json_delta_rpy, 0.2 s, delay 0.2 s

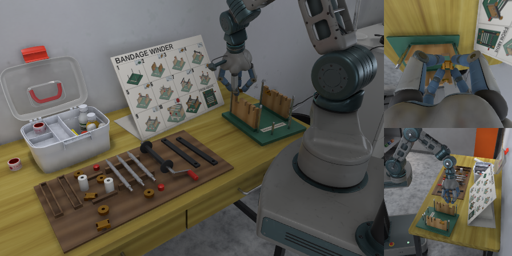R 440 -362 145, 1 -27 -96, 28 -92 26, 28, tips 0 -24 157, 24 0 157, 0 23 157, -24 0 157. Base. Camera 32 637 624, 44 -73 -52, -86 -52 0

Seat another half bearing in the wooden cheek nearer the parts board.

{"arm": {"position": {"x": -0.2, "y": -0.3, "z": -5.0}, "grip": 0.08}}
